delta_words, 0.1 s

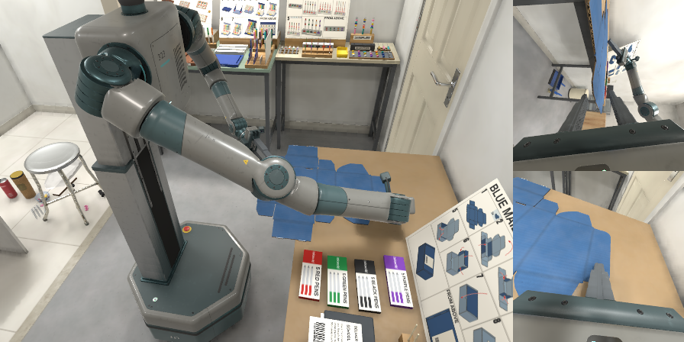R 399 790 770, 25 65 72, 97 -17 -18, 0. L 15 801 1020, 48 14 -87, 22 -98 -3, 51. Base. Camera 1590, -2 64 77, 100 4 0

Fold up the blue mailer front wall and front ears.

R left 1 down 4 tipaway 0 open 1 L right 19 up 2 near 40 tipaway 1 B500500500
